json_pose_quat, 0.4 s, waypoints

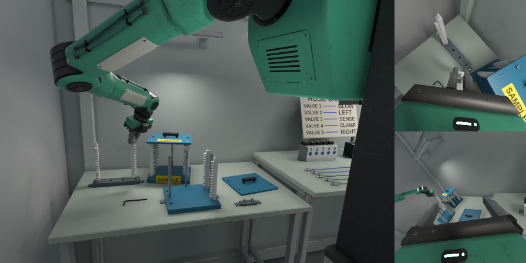R 354 -469 441, 82 56 -16, 49 -81 -32, 110. L 696 343 230, 42 25 -87, 50 -86 -1, 13. Base. Camera -314 464 499, 90 -38 -22, -38 -92 3
{"right": {"position": [0.354, -0.469, 0.441], "rotation": [0.289, -0.755, -0.103, -0.580], "gripper": 0.110}, "left": {"position": [0.696, 0.343, 0.230], "rotation": [0.069, -0.934, -0.252, -0.243], "gripper": 0.013}, "base": [0.000, 0.000, 0.000]}

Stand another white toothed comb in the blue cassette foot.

{"left": {"position": [0.639, 0.278, 0.233], "rotation": [0.123, -0.851, -0.461, -0.220], "gripper": 0.000}}
